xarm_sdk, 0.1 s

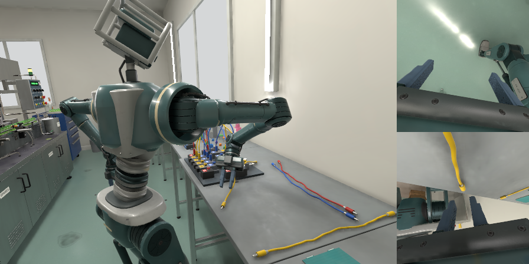R 284 -190 919, -67 -25 -69, 35 -94 0, 27. L 89 404 791, 0 -2 -100, 0 -100 2, 110. Base. Camera -364 -677 1332, 70 68 -22, 68 -73 -6
right.set_servo_cartesian([284.0, -190.1, 919.1, 179.9, 46.0, 20.1])
right.set_gripper_position(212)
left.set_servo_cartesian([88.5, 403.9, 790.6, 179.1, 0.1, 0.0])
left.set_gripper_position(850)
base.move(0.0, 0.0, 0.0)

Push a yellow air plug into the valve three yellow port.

right.set_servo_cartesian([283.3, -190.8, 917.1, 180.0, 46.0, 20.3])
left.set_servo_cartesian([88.5, 403.8, 790.6, 179.1, 0.1, 0.0])
base.move(0.1, 0.1, 0.0)
